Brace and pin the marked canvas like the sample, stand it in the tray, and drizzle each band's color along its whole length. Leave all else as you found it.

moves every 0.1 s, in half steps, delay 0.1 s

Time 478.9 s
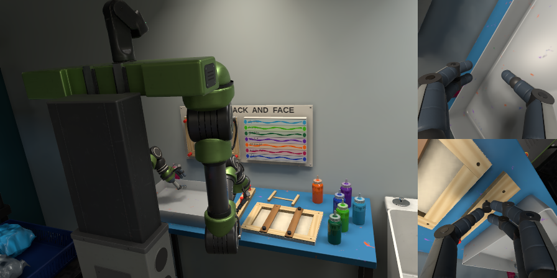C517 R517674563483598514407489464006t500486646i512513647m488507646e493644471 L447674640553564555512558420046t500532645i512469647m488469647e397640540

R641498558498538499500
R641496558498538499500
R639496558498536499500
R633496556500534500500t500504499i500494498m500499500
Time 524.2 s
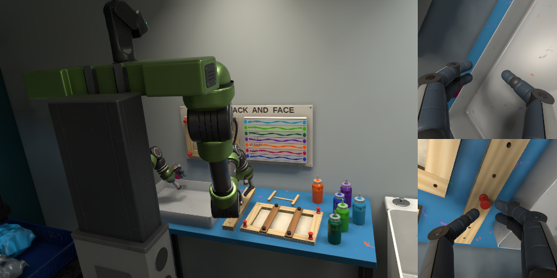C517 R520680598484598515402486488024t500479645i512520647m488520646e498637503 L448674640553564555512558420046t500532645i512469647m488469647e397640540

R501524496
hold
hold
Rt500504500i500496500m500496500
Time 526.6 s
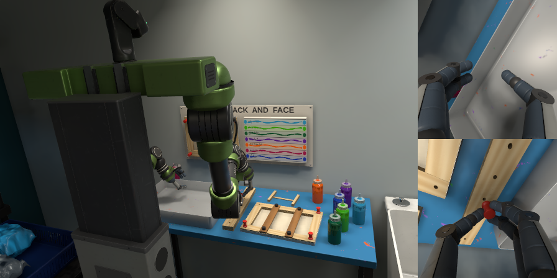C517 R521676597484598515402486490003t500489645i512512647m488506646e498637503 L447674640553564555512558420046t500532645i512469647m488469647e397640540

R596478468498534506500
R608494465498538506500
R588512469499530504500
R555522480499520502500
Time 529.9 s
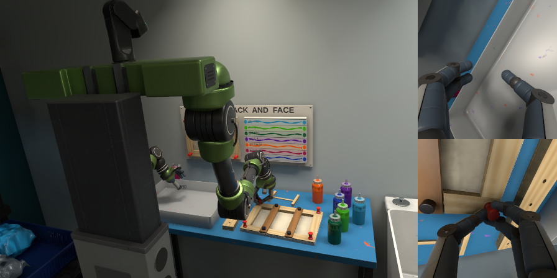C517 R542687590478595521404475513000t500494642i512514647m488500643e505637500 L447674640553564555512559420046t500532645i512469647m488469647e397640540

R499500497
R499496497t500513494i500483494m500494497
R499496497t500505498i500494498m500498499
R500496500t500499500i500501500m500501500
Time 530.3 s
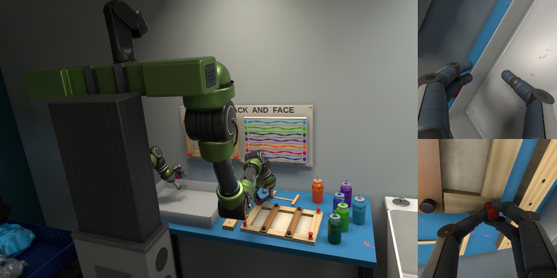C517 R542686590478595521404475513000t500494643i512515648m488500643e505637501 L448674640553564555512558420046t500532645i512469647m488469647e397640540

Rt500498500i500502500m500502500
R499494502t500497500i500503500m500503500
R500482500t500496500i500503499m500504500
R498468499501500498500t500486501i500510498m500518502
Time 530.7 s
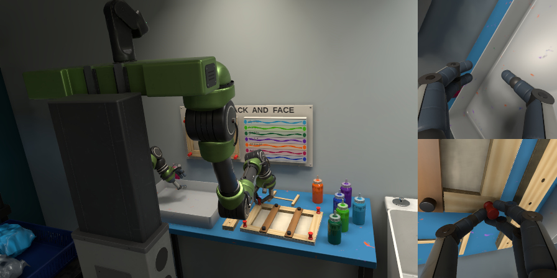C517 R542685591478595521404475513003t500491643i512518648m488503643e505637501 L448674640553564555512558420046t500532645i512469647m488469647e397640540

R486458498494492492500t500477502i500517499m500528503
R472456495488480484500t500479502i500518499m500529503
R458468495479470472500t500486501i500509500m500519502
R450482492477464467500i500502500m500509501
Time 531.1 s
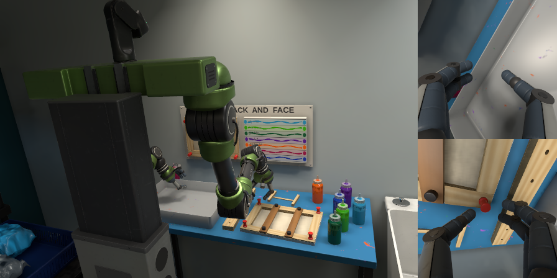C517 R539679590484598514402483505047t500469645i512535647m488530646e503637502 L448674640553564555512559420046t500532645i512469647m488469647e397640540

R452496493476464469500t500497500
R460502493481470475500
R473514493488482484500
R484526491494490492500
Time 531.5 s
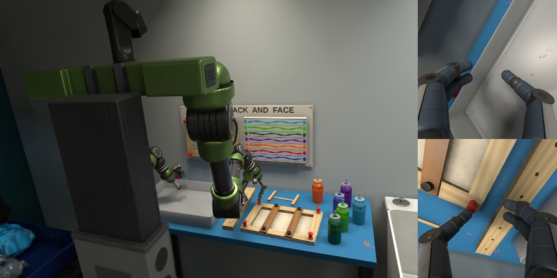C517 R532679589499600501401499489050t500466645i512533647m488533647e499637502 L447674640553564555512558420046t500532645i512469647m488469647e397640540

R493534489
R495534490
R495534490
R497532491t500500502
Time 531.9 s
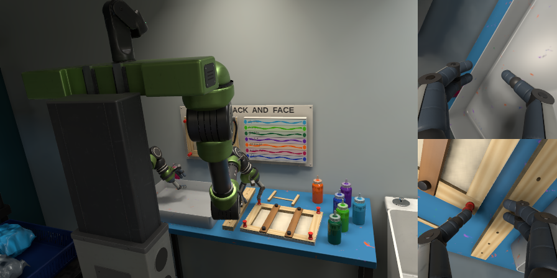C517 R531681589503600501401503487051t500465644i512533647m488533647e498638501 L447674640553564555512559420046t500532645i512469647m488469647e397640540

hold
hold
hold
hold
R498512493t500501503
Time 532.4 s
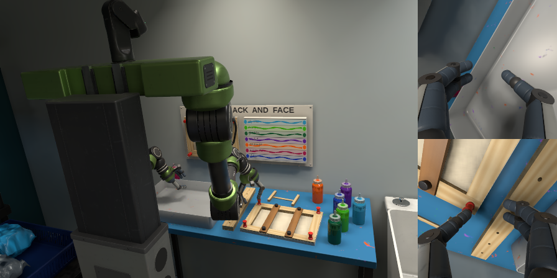C517 R531681589504600502401505487051t500466644i512533647m488533647e498638501 L447674640553564555512559420046t500532645i512469647m488469647e397640540

R504492493497504510500
R530474485497512510500
R563458474498524508500
R600450459500536506500t500500499
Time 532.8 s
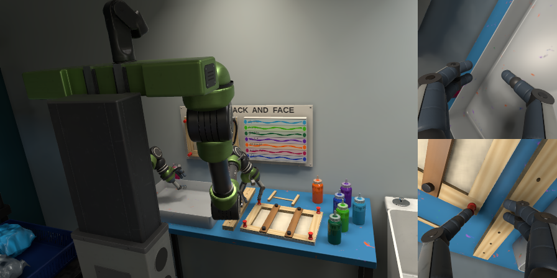C517 R535678587501600500400501492050t500466647i512533647m488533647e499638502 L448674640553564555512558420046t500532645i512469647m488469647e397640540

R627454446501546503500
R644468437499552502500
R651480437500556500500
R653494436500556500500
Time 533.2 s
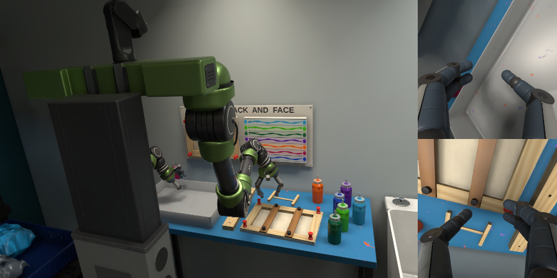C517 R557672578500600500402500520050t500466646i512533647m488533647e507636504 L447674640553564555512558420046t500532645i512469647m488469647e397640540

R651504437500556500500
R647512436498554499500
R637518441498550499500
R610516452499540497500
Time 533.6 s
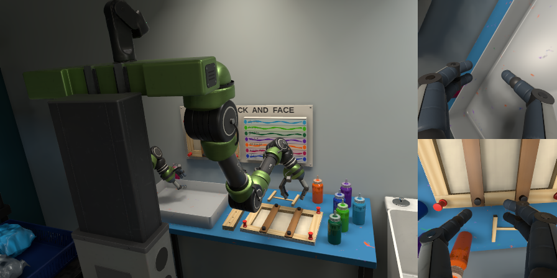C517 R582673568499600500413499550050t500466646i512533647m488533647e519632506 L448674640553564555512558420046t500532645i512469647m488469647e397640540

R579512464501530498500
R542506480
hold
R503500497
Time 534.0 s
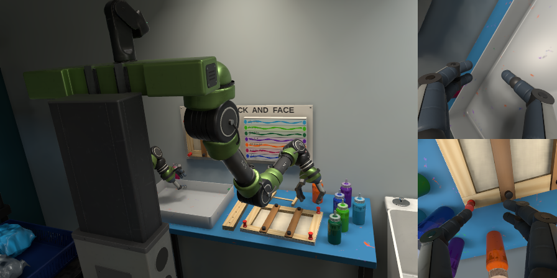C517 R593675563499600500421499561050t500466646i512533647m488533647e525629507 L448674640553564555512559420046t500532645i512469647m488469647e397640540

hold
hold
R500506500
R500514500
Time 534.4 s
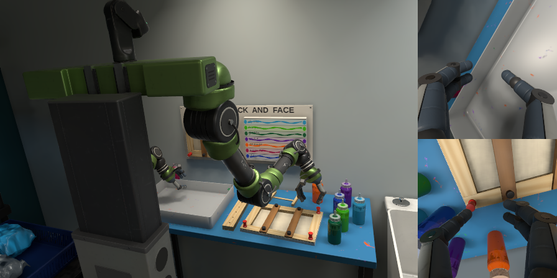C517 R593675563500600500421500561050t500466646i512533647m488533647e525629507 L448674640553564555512558420046t500532645i512469647m488469647e397640540

R500524500
R500528500
R498532499
R495532496
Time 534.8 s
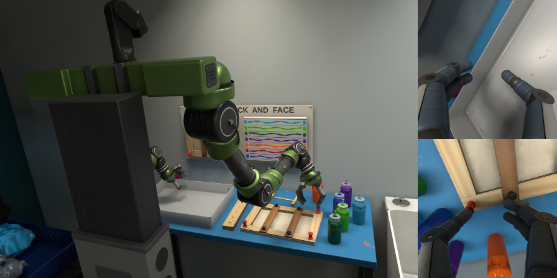C517 R593680564500600500421500561050t500466646i512533647m488533647e525629507 L448674640553564555512558420046t500532645i512469647m488469647e397640540

R491534495
R491538495
R491536495
hold
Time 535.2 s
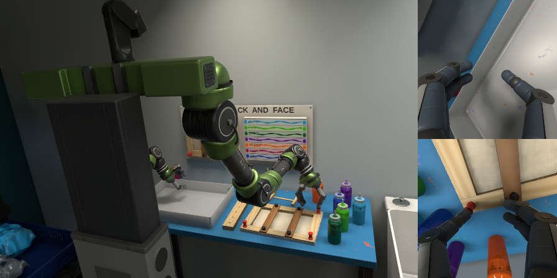C517 R593681564503600500421503561052t500465645i512533647m488533647e524629507 L447674640553564555512559420046t500532645i512469647m488469647e397640540

hold
hold
Rt500503501
hold
R494524494t500504502 L507492492498496499500
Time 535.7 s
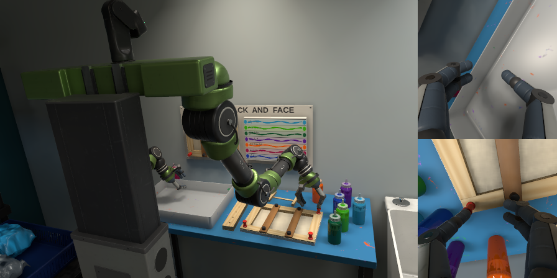C517 R593681564504600499421504561052t500464645i512533647m488533647e524629507 L447674640553564555512558420046t500532645i512469647m488469647e397640540

R495510496 L514484482494490500500
R487492496t500501501i500499500m500499500 L528466459486476498500
R468476494503498509500t500507499i500494499m500494499 L544444434476460496500
R436470490502494507500t500516496i500487497m500487497 L556424411470446495500
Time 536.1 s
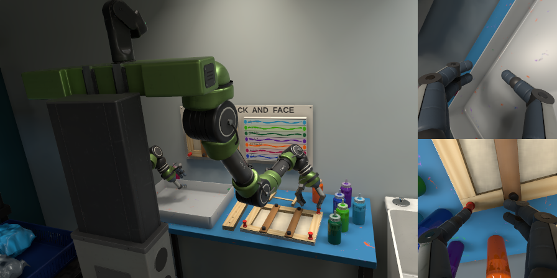C517 R592680564502600499421502561052t500464646i512533647m488533647e523630507 L450671637549567556519555418046t500532645i512469647m488469647e398641536

R395472485503488503500t500524493i500481495m500481495 L563410396464438495500
R365486482501486503500t500498501i500503501m500503501 L563406388462436494500
R348498482501484503500 L565406389460434493500
R349502485499484502500m500512503 L567408391461432492500
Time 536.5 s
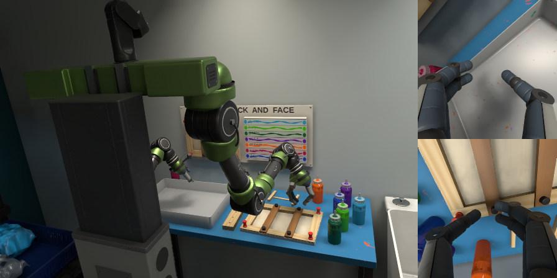C517 R575677562501600500417500556027t500478643i512522645m488522645e512637499 L460656620531577556549537421046t500532645i512469647m488469647e401642531

R358504486499484502500 L568408394459432491500
R378504486500486500500 L567410396461434492500
R407502489 L565412397460436493500
R442500492500494500500 L555424408466444495500
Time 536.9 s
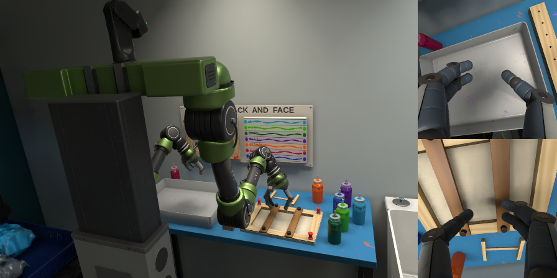C517 R552677559501600500412500548046t500468646i512531647m488531647e502641490 L471641602514588546578519440046t500532645i512469647m488469647e408640533

R470500495 L542440429474456496500
L525464455482472496500
R496500499499500502500 L511482478
hold
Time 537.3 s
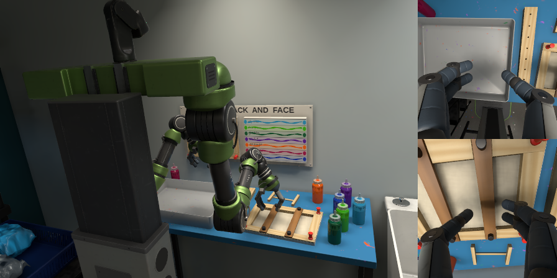C517 R547678559500600500411500546046t500468646i512531647m488531647e500642488 L478632590506593535591510459046t500532645i512469647m488469647e415638535

hold
hold
hold
hold
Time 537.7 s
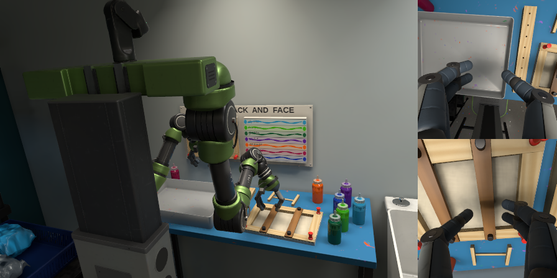C517 R547677559500600500411500546046t500468646i512531647m488531647e501641489 L478631590506594534591509459046t500532645i512469647m488469647e415638535

L498500499
L496500499
hold
L496500499
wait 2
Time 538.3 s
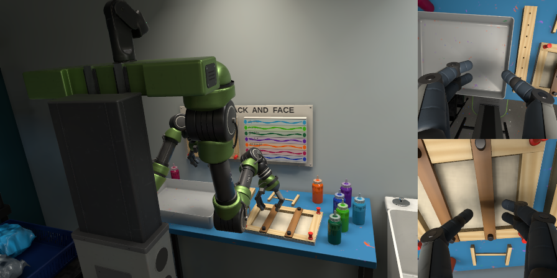C517 R547677559500600500411500546046t500468646i512531647m488531647e501641489 L478632590506594534591509459046t500532645i512469647m488469647e415638535

hold
R499492497e501492503 L498492499e500492500
R498480499e501480503 L498480499e500480500
R498464499e501464503 L499464497e500464500
R498450499e501452503 L499450497e501452503
R499436497e501446504 L499436497e504444506
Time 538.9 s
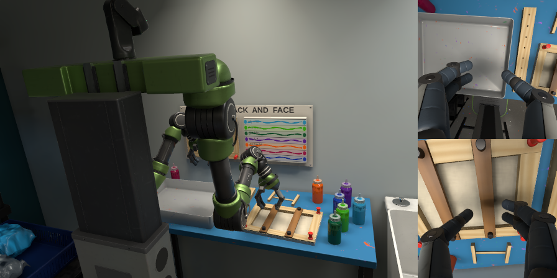C517 R547674559500600500411500546046t500468646i512531647m488531647e501637489 L478628590506594534591509459046t500532645i512469647m488469647e415634535

R499434497e501444504 L499434497e504442506
R499434497e501444504 L498436499e504442506
R498442499e501444503 L498442499e501444503
R500444500e501444503 L498444499e501444503
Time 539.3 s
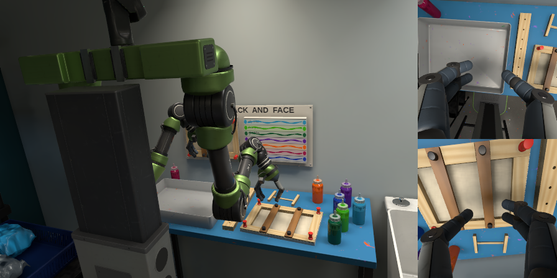C517 R547663559500600500411500546046t500468646i512531647m488531647e501627489 L478617590506594534591509459046t500532645i512469647m488469647e416624536

R498446499e501444503 L499444497e500446500
R499446497e501446503 L499446497e500446500
R499446497e500446500 L499446497e500446500
R499444497e501446503 L498446499e500446500
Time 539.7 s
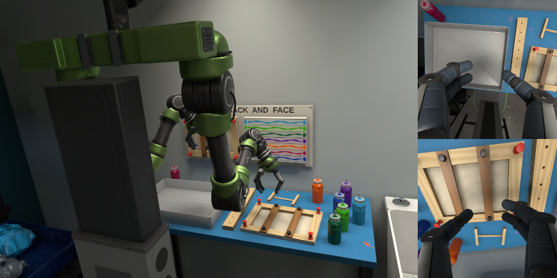C517 R547654559500600500411500546046t500468646i512531647m488531647e501618489 L478608590506594534591509459046t500532645i512469647m488469647e416615536

R499444497e501446503 L498446499e500446500
R498446499e501446503 L498446499e500446500
R498446499e501446503 L499446497e500446500
R498452499e500446500 L497450497e497448497
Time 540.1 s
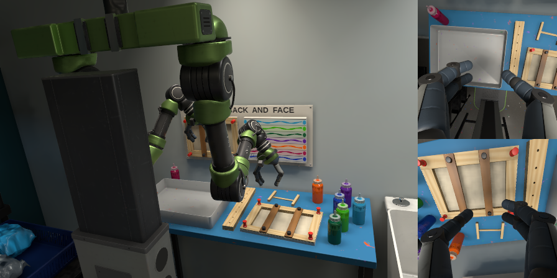C517 R547645559500600500411500546046t500468646i512531647m488531647e501609489 L478599590506594534591509459046t500532645i512469647m488469647e416606536

R499462497e500450500 L497462497e494454494
R499478497e500466500 L497476497e494470494
hold
hold
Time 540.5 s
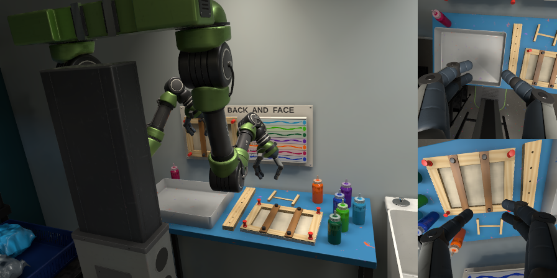C517 R547639559500600500411500546046t500468646i512531647m488531647e501603489 L478593590506594534591509459046t500532645i512469647m488469647e414600535

hold
R498510499 L488498505
R498530499 L473498512
R497566497 L446496523
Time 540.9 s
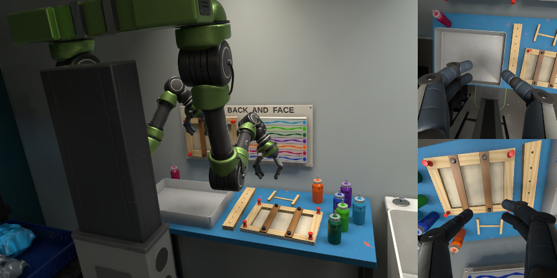C517 R547640559500600500411500546046t500468646i512531647m488531647e500603488 L477593591506594534591509459046t500532645i512469647m488469647e414600535

R498598499 L429496530
R496624499 L432496528
R498636499 L446496523
R499638497 L468498513
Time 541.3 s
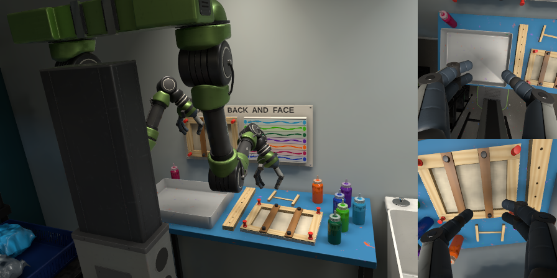C517 R547657559500600499411500546046t500468646i512531647m488531647e500603487 L467593595507594534591508459046t500532645i512469647m488469647e410601536

R499630497503500499500
R499602497
R499570497 L499498497
R498536499
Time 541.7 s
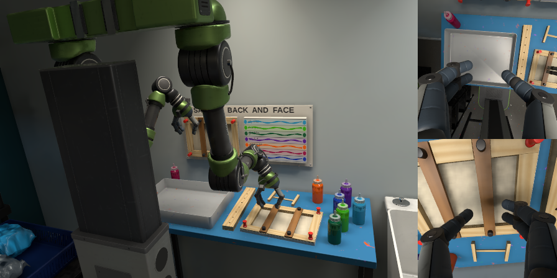C517 R547678559500600500411500546046t500468646i512531647m488531647e501603489 L465593597506594534591509459046t500532645i512469647m488469647e409601536

hold
hold
hold
hold
